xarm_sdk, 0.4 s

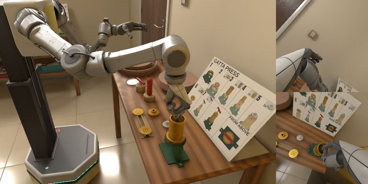R 593 -685 209, -53 6 -85, 84 -8 -53, 0, tips 27 85 101, 31 119 131, 5 43 71, -11 40 63. L 608 -22 328, 56 -82 -14, -82 -51 -28, 104, tips 9 10 133, 25 -112 135, 6 -113 135, -11 -113 131. Base. Camera 420 -1225 646, 13 84 -52, 99 -15 0
right.set_servo_cartesian([593.4, -684.7, 209.2, -148.0, -0.5, 84.5])
right.set_gripper_position(0)
right.move_thumb(27.2, 85.2, 101.4)
right.move_index(31.2, 118.5, 131.2)
right.move_middle(5.4, 43.3, 70.6)
right.move_ring(-10.6, 40.4, 63.4)
left.set_servo_cartesian([608.4, -22.2, 328.4, -117.4, -71.7, -119.4])
left.set_gripper_position(850)
left.move_thumb(8.8, 9.9, 133.1)
left.move_index(24.9, -112.5, 134.8)
left.move_middle(6.5, -112.6, 135.3)
left.move_ring(-11.4, -113.2, 131.3)
base.move(0.0, 0.0, 0.0)

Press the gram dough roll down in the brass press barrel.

right.set_servo_cartesian([590.1, -682.1, 186.3, -148.0, -0.4, 84.5])
right.move_thumb(27.4, 85.4, 101.1)
right.move_index(31.0, 119.0, 130.8)
right.move_middle(5.5, 43.5, 69.8)
right.move_ring(-10.6, 40.4, 63.5)
left.set_servo_cartesian([608.6, -21.8, 328.4, -117.5, -71.6, -119.4])
base.move(0.0, 0.2, 0.0)
